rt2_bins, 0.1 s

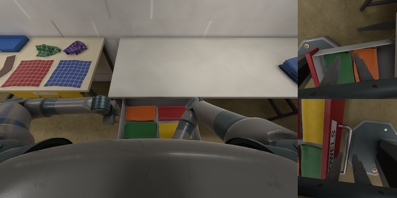R 122 -74 775, 24 0 -97, -97 1 -24, 28. L 331 215 863, 7 0 -100, 100 0 7, 39. Base. Head 0 62. Camera 118 2 1547, 47 0 -88, 0 -100 0

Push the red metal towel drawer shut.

0 128 128 125 128 127 128 199 128 128 128 128 128 128 176 128 128 128 128 128
